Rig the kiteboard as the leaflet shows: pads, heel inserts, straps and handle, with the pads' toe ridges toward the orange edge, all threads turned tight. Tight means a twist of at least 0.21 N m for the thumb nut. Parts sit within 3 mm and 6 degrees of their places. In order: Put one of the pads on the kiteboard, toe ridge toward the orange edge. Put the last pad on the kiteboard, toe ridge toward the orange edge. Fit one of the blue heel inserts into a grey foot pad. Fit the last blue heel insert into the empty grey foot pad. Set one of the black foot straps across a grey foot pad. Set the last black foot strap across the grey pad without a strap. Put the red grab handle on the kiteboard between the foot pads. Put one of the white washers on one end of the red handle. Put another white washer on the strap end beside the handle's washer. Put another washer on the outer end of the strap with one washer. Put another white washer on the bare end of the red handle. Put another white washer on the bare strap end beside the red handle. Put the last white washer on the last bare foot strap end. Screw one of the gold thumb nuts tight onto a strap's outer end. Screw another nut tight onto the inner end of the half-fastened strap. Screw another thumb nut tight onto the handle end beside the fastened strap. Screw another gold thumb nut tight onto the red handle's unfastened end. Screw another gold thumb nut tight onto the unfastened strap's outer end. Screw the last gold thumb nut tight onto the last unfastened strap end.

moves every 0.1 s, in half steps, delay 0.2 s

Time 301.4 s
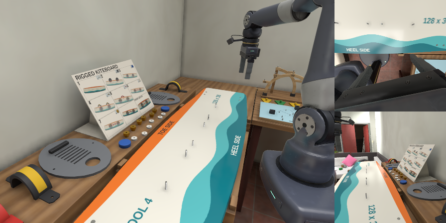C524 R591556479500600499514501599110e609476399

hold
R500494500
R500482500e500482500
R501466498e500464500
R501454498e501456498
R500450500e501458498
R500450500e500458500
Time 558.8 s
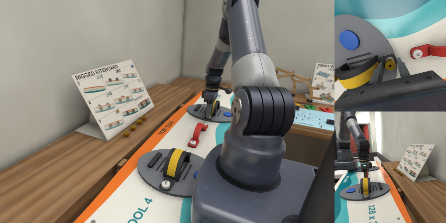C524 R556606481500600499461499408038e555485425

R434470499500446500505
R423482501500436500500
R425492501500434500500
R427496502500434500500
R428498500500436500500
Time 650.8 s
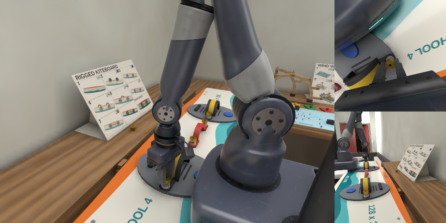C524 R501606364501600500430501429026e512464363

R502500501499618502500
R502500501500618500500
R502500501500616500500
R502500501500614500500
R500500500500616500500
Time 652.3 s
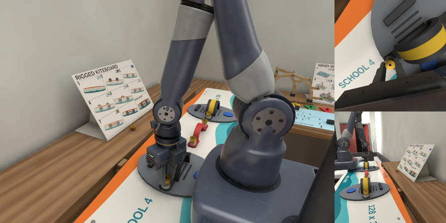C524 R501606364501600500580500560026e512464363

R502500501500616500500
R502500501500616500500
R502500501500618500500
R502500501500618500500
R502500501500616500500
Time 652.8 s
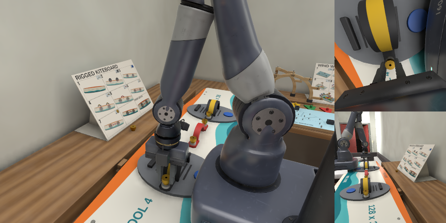C524 R501606364501600500584500446025e512464363

R502500501500600500511
R502500501500520500500
R502500501500430500500
R499500502500390500500
R499498502500382500500
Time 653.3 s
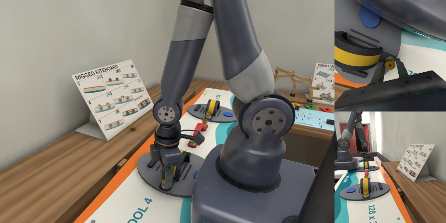C524 R501606364501600500531500405036e512464363

R502498501500382500500
R502500501500382500500
R500500500500384500500
R500500500500384500500
R502498501500384500500
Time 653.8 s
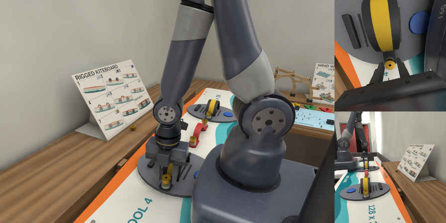C524 R501606364501600500598499482036e512464363

R501500502500382500500
R501500502500384500500
R500500500500382500500
R500498500500382500500
R502498501500382500500
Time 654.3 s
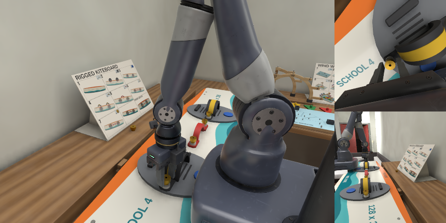C524 R501606365500600500561500579036e512464363

R502500501500384500500
R502500501500384500500
R500500500500384500500
R502500501500382500500
R501500502500382500500
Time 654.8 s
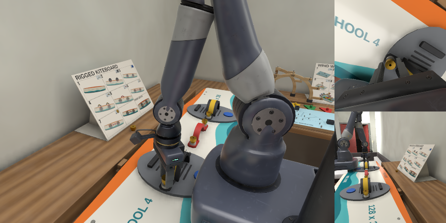C524 R501606364500600500447500585036e512464363

R501498502500382500500
R500498500500386500500
R500500500500382500500
R502500501500380500500
R502500501500384500494
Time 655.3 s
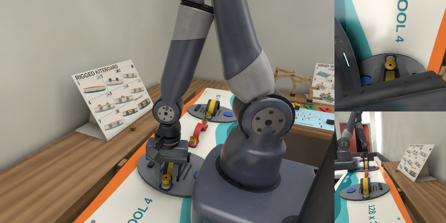C524 R501606364501600499400501503036e512464363

R502500501499384502500
R499500502499390502500
R501498502500430500500
hold
R500500500
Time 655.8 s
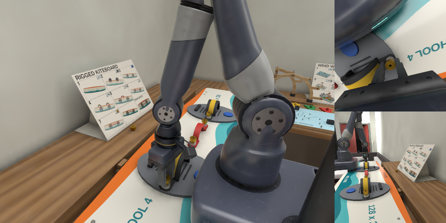C524 R501606364501600500450500413030e512464363

R500500500
R500500500500508500485
R502500501500548500500
R502500501500592500500
R502500501500612500500
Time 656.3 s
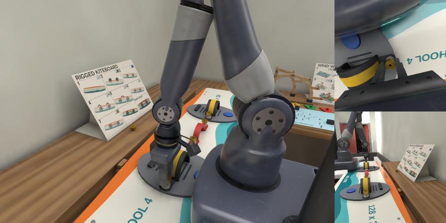C524 R501606364501600500454500411026e512464363

R502500501500620500500
R502500501500616500500
R502500501500618500500
R502500501500618500500
R502500501500620500500
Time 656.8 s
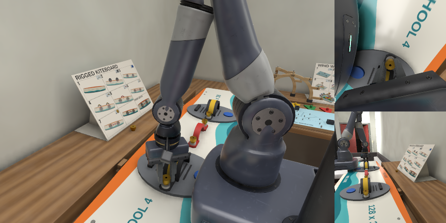C524 R501606364501600499401501486025e512464363

R502500501500618500500
R502500501500618500500
R502500501500620500500
R502500501500618500500
R502500501500618500500
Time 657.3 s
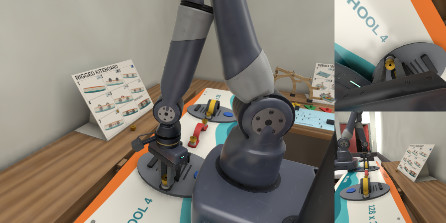C524 R501606364500600500443500582025e512464363

R502500501500618500500
R502500501500616500500
R502500501500620500500
R502500501500618500500
R502500501500620500500
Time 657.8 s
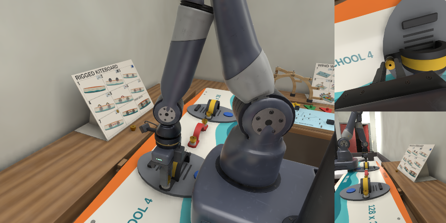C524 R501607364500600500557500582025e512464363

R502500501500618500500
R502500501500616500500
R502500501500616500500
R502500501500618500500
R502500501500618500500
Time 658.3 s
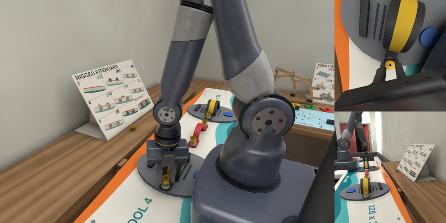C524 R501607364501600500600499497025e512464363

R502500501500618500500
R502500501500616500500
R502500501500602500511
R502500501500520500500
R500500500500432500500
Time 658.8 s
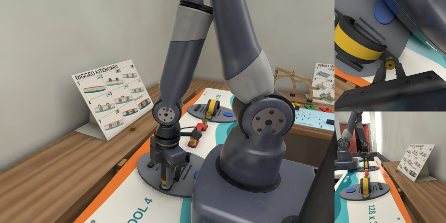C524 R501607364501600500533500406026e511464363

R499500502500392500500
R499498502500384500500
R502498501500384500500
R502500501498380499500
R500500500498382499500
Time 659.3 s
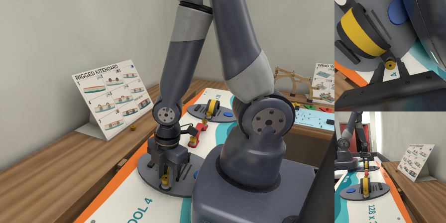C524 R501607365501600500579499439036e511464363

R499498502500384500500
R502498501500384500500
R502500501500382500500
R500500500500382500500
R500500500500382500500
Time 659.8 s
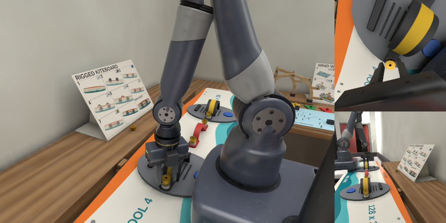C524 R501606364501600500590499543036e512464363

R502500501500382500500
R502500501498382499500
R501498502498382499500
R501498502500384500500
R502500501502382501500
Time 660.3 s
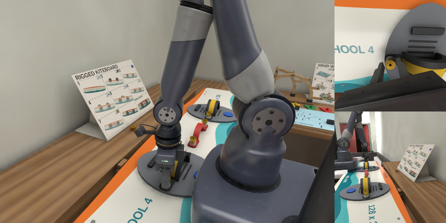C524 R501607364500600500502500600036e511464363

R500500500500382500500
R500500500500382500500
R502500501500384500500
R502500501500382500500
R501498502500382500500
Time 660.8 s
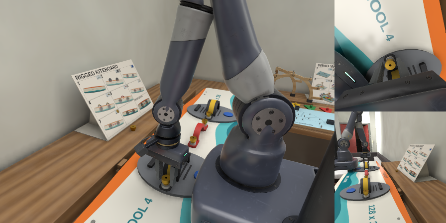C524 R501607364500600500412500547036e512464363

R501498502500384500500
R502500501500384500494
R500500500500384500500
R500500500500392500500
R500500500500434500500
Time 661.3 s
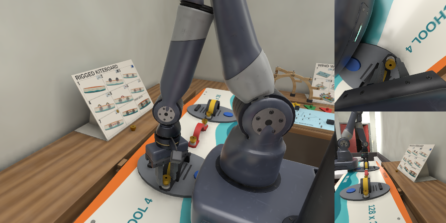C524 R501607364501600500425501433030e511464363

R502500501500478500500
hold
hold
R499498502499548502485
R499498502499598502500
